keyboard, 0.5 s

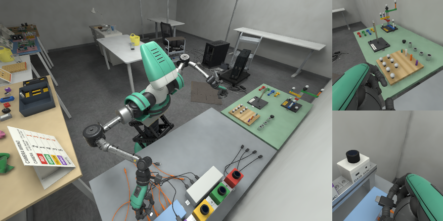R -64 766 150, 39 87 -32, -63 0 -78, 5, tips 18 32 107, 18 60 109, 6 45 62, -10 43 56, -22 42 51. L 537 758 1003, 23 88 -43, -89 0 -46, 14, tips 17 -27 107, 17 -68 108, 6 -43 74, -10 -40 66, -21 -39 59. Base. Camera 1748, 2 68 74, 100 -2 0

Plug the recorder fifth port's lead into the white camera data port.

R> a2 f12 s42 e17 x5 L> x1
